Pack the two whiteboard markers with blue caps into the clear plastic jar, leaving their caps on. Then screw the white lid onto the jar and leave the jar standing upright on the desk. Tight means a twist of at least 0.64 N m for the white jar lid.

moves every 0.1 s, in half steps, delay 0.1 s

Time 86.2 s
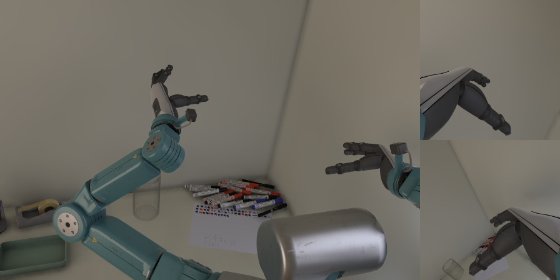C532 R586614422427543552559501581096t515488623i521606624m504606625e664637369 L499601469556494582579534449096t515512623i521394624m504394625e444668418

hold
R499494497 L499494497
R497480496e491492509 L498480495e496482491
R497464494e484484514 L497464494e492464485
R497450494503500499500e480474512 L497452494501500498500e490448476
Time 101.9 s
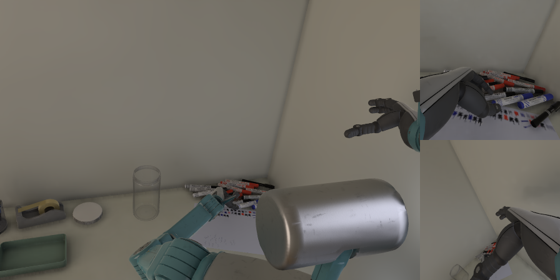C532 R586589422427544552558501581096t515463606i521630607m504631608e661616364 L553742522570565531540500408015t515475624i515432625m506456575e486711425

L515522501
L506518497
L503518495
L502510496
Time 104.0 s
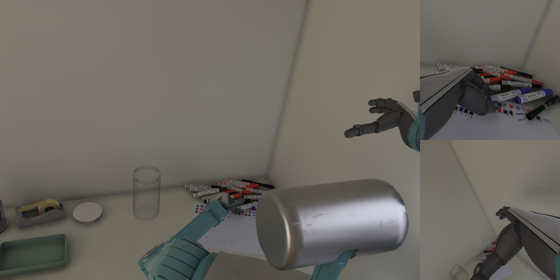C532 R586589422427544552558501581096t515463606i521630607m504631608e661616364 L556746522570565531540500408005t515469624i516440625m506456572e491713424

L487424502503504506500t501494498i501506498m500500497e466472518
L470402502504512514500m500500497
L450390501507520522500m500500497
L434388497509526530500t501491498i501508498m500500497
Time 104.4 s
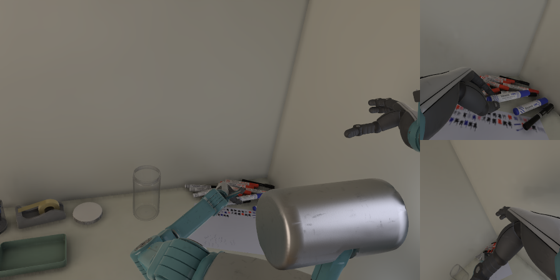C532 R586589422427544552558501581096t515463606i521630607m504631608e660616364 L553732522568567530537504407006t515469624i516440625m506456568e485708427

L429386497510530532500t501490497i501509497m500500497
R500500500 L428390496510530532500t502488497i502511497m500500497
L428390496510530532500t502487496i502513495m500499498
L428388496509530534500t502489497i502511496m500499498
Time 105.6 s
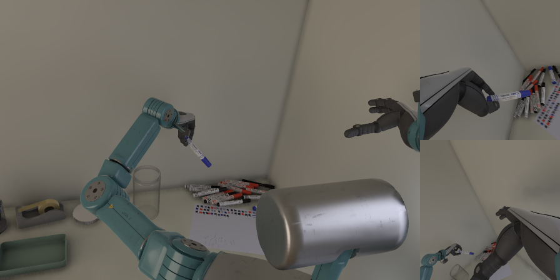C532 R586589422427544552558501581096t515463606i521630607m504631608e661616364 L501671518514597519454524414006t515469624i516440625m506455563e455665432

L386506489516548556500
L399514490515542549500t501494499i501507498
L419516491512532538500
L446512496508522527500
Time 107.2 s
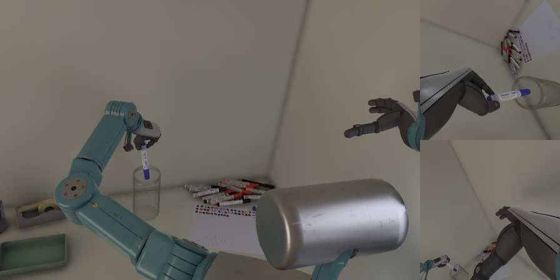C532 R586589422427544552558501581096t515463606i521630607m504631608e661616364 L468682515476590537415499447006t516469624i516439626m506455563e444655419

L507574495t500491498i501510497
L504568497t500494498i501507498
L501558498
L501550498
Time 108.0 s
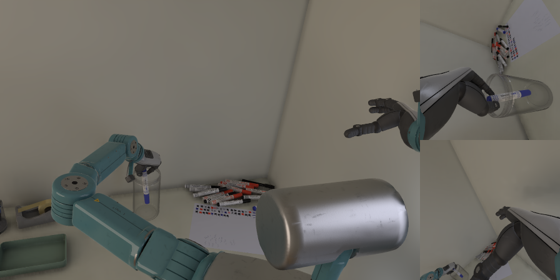C532 R586589422427544552558501581096t515463606i521630607m504631608e661616364 L470706513476590537415500447006t515469624i516440625m506455563e442653416

hold
L500502500
hold
hold
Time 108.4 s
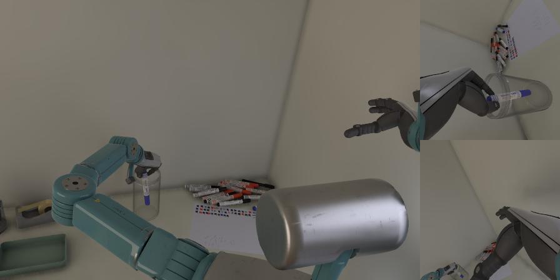C532 R586589422427544552558501581096t515463606i521630607m504631608e661616364 L470708513476590537415500447006t515469624i516440625m506455563e442653417

hold
L500498500t500497499i500503499
L500496500t500501500i500501500
L500494500i500499500
L500494500t500501500i500498500
Lt500502500i500498500
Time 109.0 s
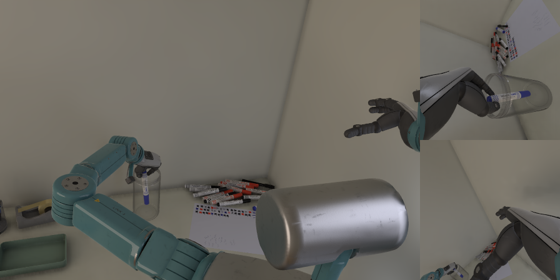C532 R586589422427544552558501581096t515463606i521630607m504631608e661616364 L470707513476590537415500447008t515470624i515439626m506455563e442653416

L500494500t500503500i500497500
L500484500t500504500i500496500
L500470500t500502500i499495500m500500502
L504446502499498497500m500503505
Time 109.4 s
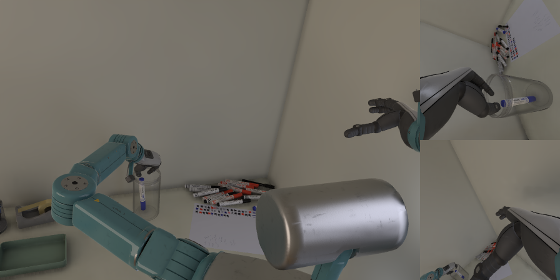C532 R586589422427544552558501581096t515463606i521630607m504631608e661616364 L470705513476590537415500447013t515473624i516436626m506455563e442652416

L516428504498492492500i500498500m500503506
L559444509493478476500m500501507
L603472514487462457500
L626498519483452446500m500499504
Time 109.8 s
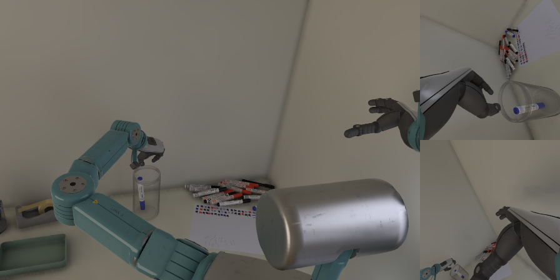C532 R586589422427544552558501581096t515463606i521630607m504631608e661616364 L475694514481592533420505441014t515474624i515432626m506458570e443654418

L630510519484450444500e535552541
L628526516484452444500m500500502e534548534
L624544514485454447500e536550530
L617564514484456449500
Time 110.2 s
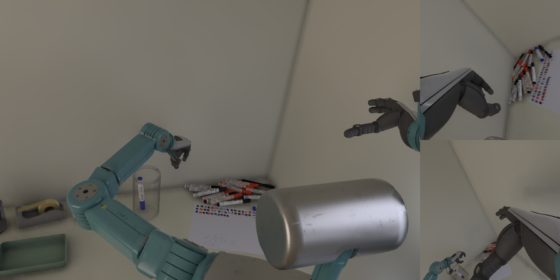C532 R586589422427544552558501581096t515463606i521630607m504631608e660616364 L499694517505597522446521419014t515474624i515432626m506457573e450665426

L612574514486456450500
L609580512485458451500
L608582510487458452500
L607584512487458452500
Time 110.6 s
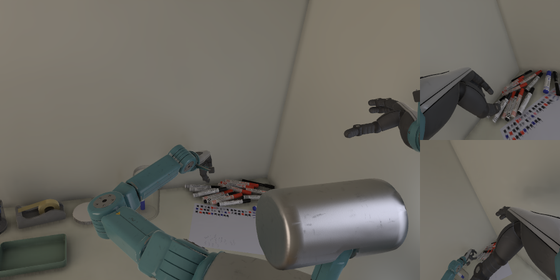C532 R586589422427544552558501581096t515463606i521630607m504631608e660616364 L527710520538591517487524404014t515474624i515432626m506457574e460680432

L605582511487458452500
L604580510488460455500
L597576509488462459500
L580564506490468468500
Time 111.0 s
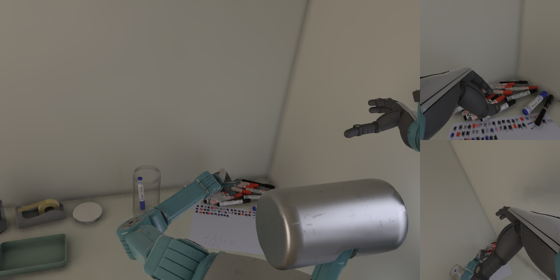C532 R586589422427544552558501581096t515463606i521630607m504631608e660616364 L548724522558578522518514403014t515474624i515432626m506457574e479699432

L561548505493476474500
L537530504495484484500
L519516503498490492500
L506506501
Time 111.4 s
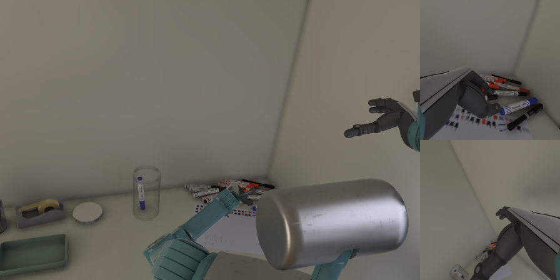C532 R586589422427544552558501581096t515463606i521630607m504631608e660616364 L564736524569566530539502408014t515474624i515432626m506457574e496710429

hold
hold
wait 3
L499500502
hold
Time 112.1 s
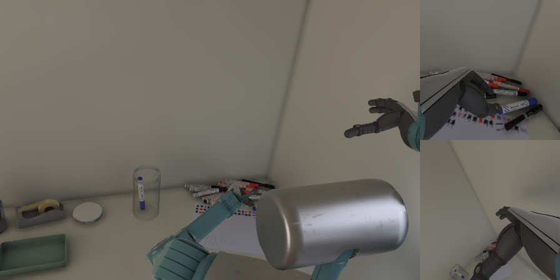C532 R586589422427544552558501581096t515463606i521630607m504631608e661616364 L565737524569565532542500409014t515474624i515432626m506457574e497710429

hold
hold
L510506503
L521516507
L536526508
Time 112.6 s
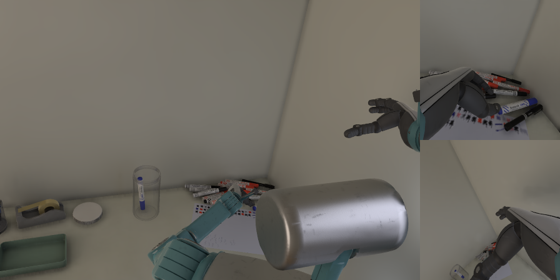C532 R586589422427544552558501581096t515463606i521630607m504631608e661616364 L567738525569565532542500409014t515474624i515432626m506457574e498710429

L544534510501500498500
L534534509
L516530504
L504520502
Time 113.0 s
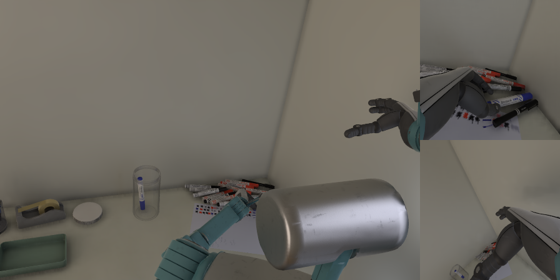C532 R586589422427544552558501581096t515463606i521630607m504631608e660616364 L574744527570564532541500409014t515474624i515432626m506457574e507710430

L500512500
hold
hold
hold
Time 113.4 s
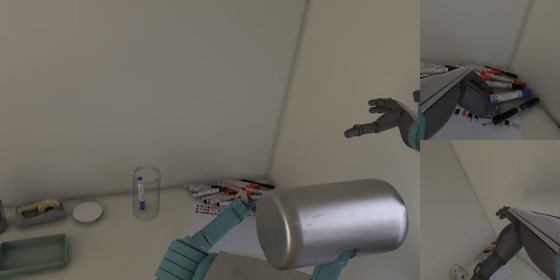C532 R586589422427544552558501581096t515463606i521630607m504631608e660616364 L574746527570564532542500409014t515474624i515432626m506457574e509711429

hold
Lt501501501
L503502499
Lt500501501
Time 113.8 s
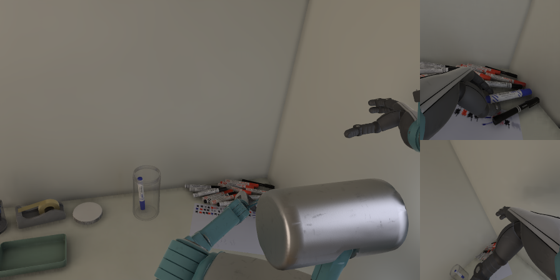C532 R586589422427544552558501581096t515463606i521630607m504631608e661616364 L574746527570564532542500409015t515474624i515432626m506457574e509711429

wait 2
Rt500505505i500494505m500494505 Lt499493500i500506500
Rt500511509i500489509m500489509
Rt501512509i500488510m500488510 Lt499493499i500506499
Rt501510507i500488509m500488509 Lt499493499i500507499
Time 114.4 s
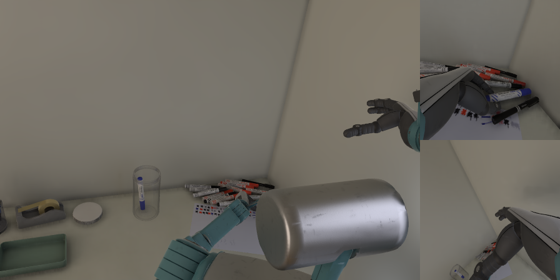C532 R586589422427544552558501581096t515467610i521625611m504626612e661616364 L574746526570564532542500409009t516470625i515436626m506457574e509711429

Rt500507504i500494504m500495504 Lt499496499i500504499
Rt500504503i500494504m500494504 Lt499491498i501509498m500499498
Rt500504502i500497502 Lt500487496i502513496m500500497
Rt500502502i500498501m500499501 Lt500492498i501508498m500500497
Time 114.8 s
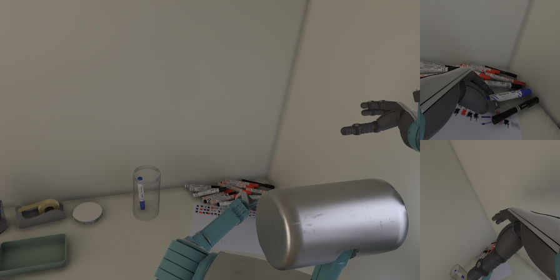C532 R586589422427544552558501581096t515478618i521614619m504616620e661616364 L574746527570564532542500409006t516468625i515438626m507457574e509711429

Rt500499499i500496502m500497501 Li501507498m500500497
Rt500496498i500499500m500499500 Lm500500497
Rt500501500 Lm500500497
Rt500505502i500497501m500498501
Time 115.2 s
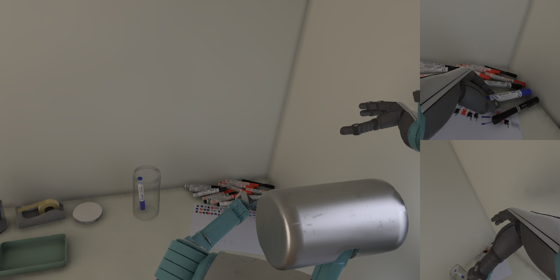C532 R586589422427544552558501581096t515479618i521610622m504612622e660616364 L574747527570564532542500409005t516468625i515438626m507456570e509711429

R501498498500502496500t500512504i500493502m500496501 L500494500m500500497
R504494493503504486500t500501501i500501500m500501500 L500484500
R507488483506506467500m500502499 L496460500e479490509
R511484472509510448500 L489436499501502503500m500499497
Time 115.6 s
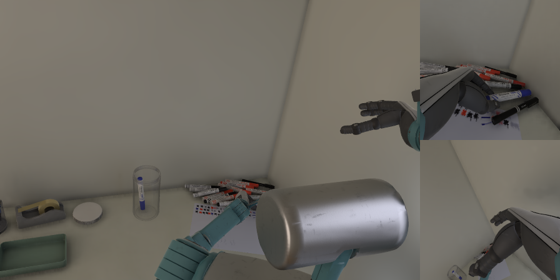C532 R587588421429546553559498580096t515486621i521606623m504610623e660615363 L574745526570564532542500409005t516468625i515438626m507456567e508711429

R511480463510512435500i500502499 L476418499502508508500
R512478461512514427500 L457410495502514517500
R511480463511516424500 L441408496504516522500t500491497i501509497
R506488463508516425500 L433410494505518525500i501508497
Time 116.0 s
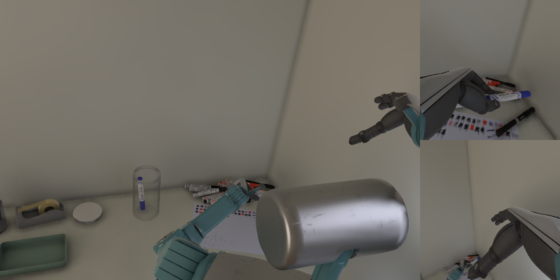C532 R591585415459567562558466574096t515482620i521611621m504612622e655604356 L569730526567568530537504407006t516468625i515438626m507455564e499706433

R491508475495514436500 L430412495505520525500t500490497i501509497m500500499
R464540495472512458500e436462498 L430412495504520527500t501488497i502511497
R443568517454508489500e426466506 L430412495504520527500t501487496i502513496
R434582535445506523500e435482520 L430414495502520526500t501489497i502511497
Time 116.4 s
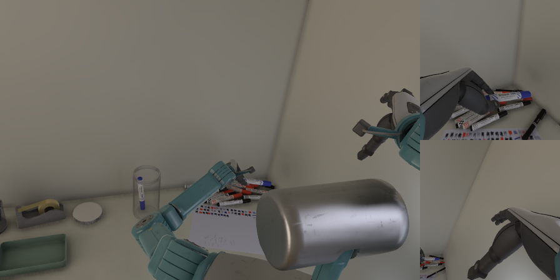C532 R590588410498579561545447572096t515482620i521612621m504612622e645595352 L554712524557579524523513404005t515467624i515438625m507455563e484696437

R434586544444506545500e450506548 L430412495502520526500t501491497i501510497
R431588549442508553500e458526571 L432412496504520527500t501492498i501508498
R430592551442506553500e466532568 L430414495504520527500t501493498i501507498
R429592548443506551500e472542566 L427416493504520527500
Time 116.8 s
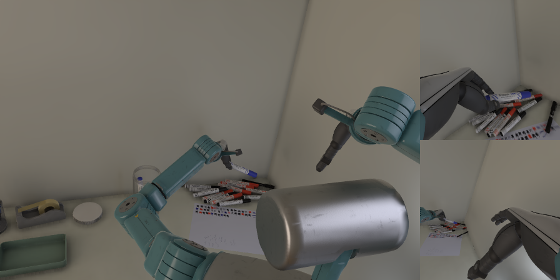C532 R575606417478594525556491583096t515482620i521612621m504612622e633595360 L539694523544588519506518402005t515467624i515438625m507455563e473683439

R433592546445506552500e476542558 L423420491505520530500
R432596548444506554500e478538550 L418428493505522532500m500500501
R431598549445506552500e477540547 L412440492506526535500
R431598549448506552500e478560559 L406450489506528535500
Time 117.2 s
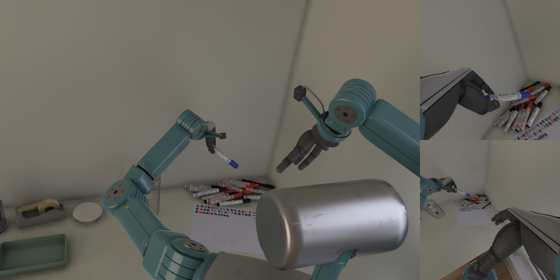C532 R561623424448585493554539575096t515482620i521612621m504612622e627603372 L525679521529594517490521403006t516468625i515438625m507455563e466672439

R434604548460500546500e485580567 L402464489507528538500
R440610550478490538500 L399478490506528540500
R447612549502480526500 L396490488507530542500
R455616546527470517500 L394500487507530542500
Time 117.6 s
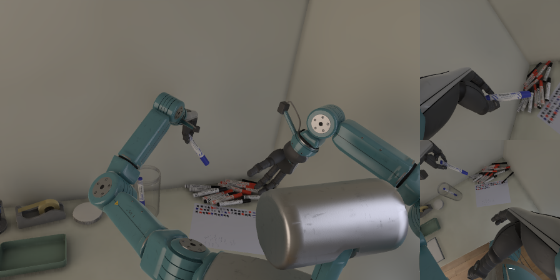C532 R544646435422553467531578554096t515482620i521612621m504612622e623618385 L502670519504598518463519409006t516467624i515438625m507455564e459664435

R464616547548464507500 L396510488507528542500
R471614546560462502500 L400516488506528540500
R474610545568460500500 L412516487505524534500
R474610545571460499500 L430512490504520527500
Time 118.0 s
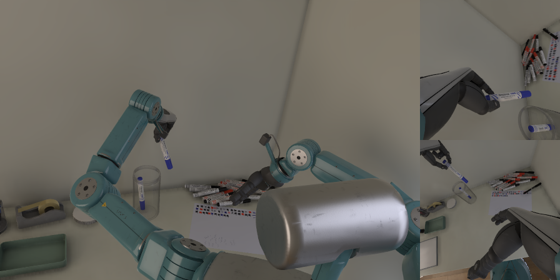C532 R536670444426557464510562578096t515482620i521612621m504612622e623635392 L479671516480595525441508420006t516467624i515438625m507455564e450660427

R477612544571460499500 L455510494503514520500
R478614542568460500500 L474506498501508512500
R490618540562468508500 L488502498
R511622535550478522500 L496500500
